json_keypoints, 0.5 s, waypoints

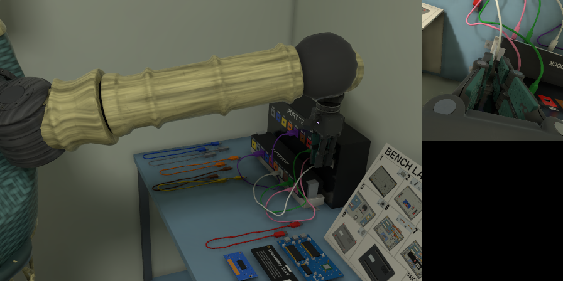R 796 -514 157, -1 1 -100, 61 79 0, 12. Base. Camera -471 -927 862, 76 47 -45, 53 -85 2
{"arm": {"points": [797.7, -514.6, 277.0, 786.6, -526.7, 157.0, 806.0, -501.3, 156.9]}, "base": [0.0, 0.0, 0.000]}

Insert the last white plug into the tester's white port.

{"arm": {"points": [803.1, -518.2, 275.9, 794.7, -528.8, 155.9, 810.9, -507.6, 155.9]}, "base": [0.1, 0.0, 0.000]}
